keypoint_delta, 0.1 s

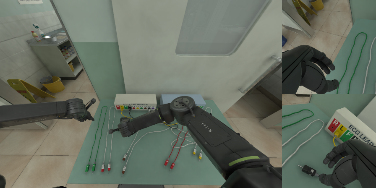R -129 638 305, -15 99 -2, -14 0 99, 19, tips 12 23 104, 20 55 105, 5 55 105, -9 34 55, -18 33 50. L -307 523 300, 30 95 1, 83 -26 -49, 19, tips 12 -23 104, 20 -55 105, 5 -55 106, -8 -34 55, -18 -33 50. Base. Camera 695, 0 71 70, 100 0 0

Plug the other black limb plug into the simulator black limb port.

R500503499498500502498500502t500500500i500500500m500500500r500500500l501500499 L500500500504499498496501502t500500500i500500500m500500500l500500500 B500500500
